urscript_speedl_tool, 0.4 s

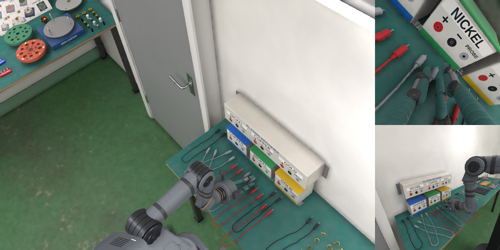R 64 1738 914, 69 48 55, 39 -88 28, 25. Base. Camera 2564, -11 80 59, 99 14 0

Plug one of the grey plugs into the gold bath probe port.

speedl(in_tool([0.000, -0.012, 0.010, 0.00, 0.00, 0.00]), a=5)
rq_move(255)
set_base([0.000, 0.000, 0.000])
